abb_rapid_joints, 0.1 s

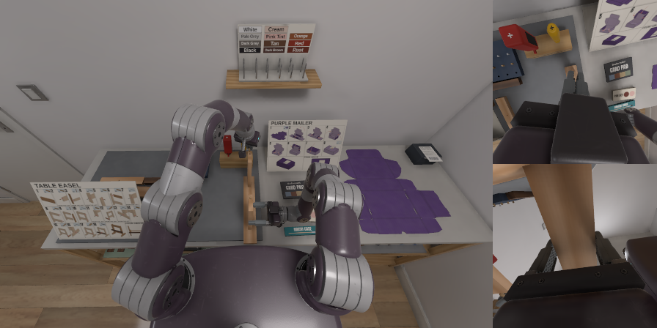R joints 13 81 32 77 -102 -88 -10, 338 -29 138, 2 100 -1, -100 2 0, 70. L joints -22 54 -9 87 0 26 0, 592 -32 298, 35 -15 -93, -37 -93 1, 6. Torso joints 859. Base. Head -1 53. Camera 18 -3 926, 60 -1 -80, -2 -100 0
T_ROB_R: MoveAbsJ [13.0,81.0,31.7,76.9,-101.6,-87.6,-9.7], vmax, fine, tool0;
T_ROB_R: g_MoveTo 69.7;
T_ROB_L: MoveAbsJ [-22.5,54.2,-8.9,86.9,0.2,25.6,0.4], vmax, fine, tool0;
T_ROB_L: g_MoveTo 6.2;
Set_torso [858.6];
Set_base [0.0,0.0,0.0];
Set_head [-1.3,53.0];

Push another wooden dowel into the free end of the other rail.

T_ROB_R: MoveAbsJ [13.1,80.9,31.8,76.9,-101.7,-87.4,-10.1], vmax, fine, tool0;
T_ROB_R: g_MoveTo 59.4;
T_ROB_L: g_MoveTo 0.2;
Set_base [0.1,-0.1,0.0];
